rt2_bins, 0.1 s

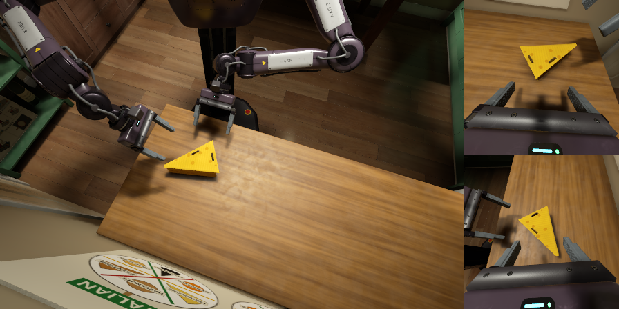R 482 -180 164, 16 59 -79, 96 -27 0, 88. L 388 -42 83, 69 -27 -67, -37 -93 0, 110. Base. Camera 767 -8 750, -37 4 -93, 7 100 2

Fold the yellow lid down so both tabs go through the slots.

1 128 128 128 128 128 128 51 128 128 128 128 128 128 0 128 128 128
